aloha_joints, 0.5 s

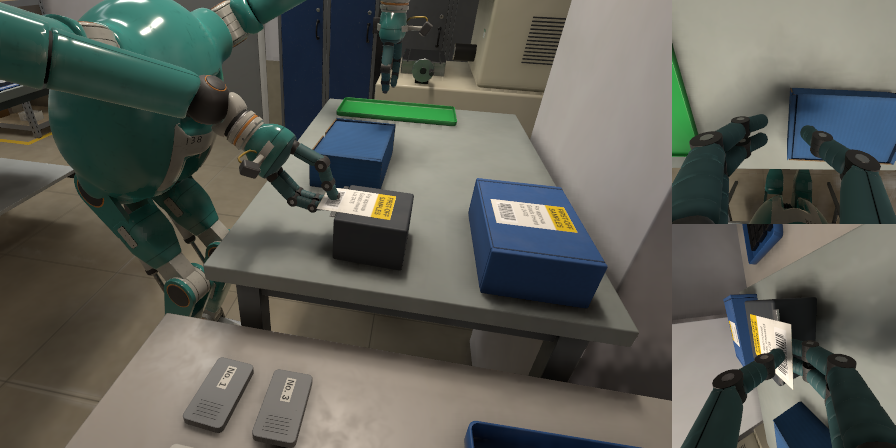R joints 130 97 -114 129 -148 45 88, 589 -290 930, 82 8 -57, -56 -6 -82, 0, tips 0 -7 146, 12 9 147, -12 10 147. L joints 143 52 -102 75 -60 89 -36, 576 120 1017, 0 2 -100, 10 -99 -2, 36, tips 0 27 146, 12 -26 147, -12 -26 147. Torso joints 378. Base. Camera 792 -833 1246, -27 80 -54, 94 34 3
[2.501, 0.909, -1.773, 1.305, -1.045, 1.561, -0.629, 0.28, 0.000, 0.027, 0.146, 0.012, -0.026, 0.147, -0.012, -0.026, 0.147, 2.273, 1.689, -1.993, 2.259, -2.591, 0.779, 1.528, 0.00, 0.000, -0.007, 0.146, 0.012, 0.009, 0.147, -0.012, 0.010, 0.147, 0.378, 0.000, 0.000, 0.000]

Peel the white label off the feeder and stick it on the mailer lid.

[2.502, 0.909, -1.772, 1.305, -1.045, 1.561, -0.629, 0.28, 0.000, 0.028, 0.146, 0.012, -0.026, 0.147, -0.012, -0.026, 0.147, 2.280, 1.693, -1.991, 2.262, -2.576, 0.782, 1.517, 0.00, 0.000, 0.003, 0.142, 0.012, 0.001, 0.144, -0.012, 0.003, 0.144, 0.378, 0.000, 0.000, 0.000]
